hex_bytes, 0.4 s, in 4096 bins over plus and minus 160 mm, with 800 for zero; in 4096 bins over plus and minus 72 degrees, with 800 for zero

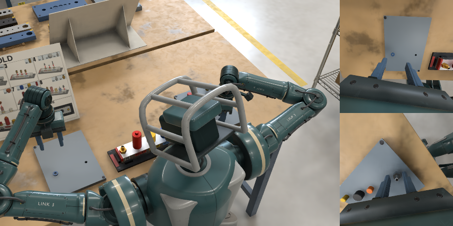R 237 1097 1053, 0 100 0, -1 0 -100, 33. L -351 993 815, 0 100 1, 95 0 30, 50. Base. Camera 1138, 2 72 70, 100 -3 0

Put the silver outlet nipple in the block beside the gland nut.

801802870800800800B318008008008008008008A9800800800
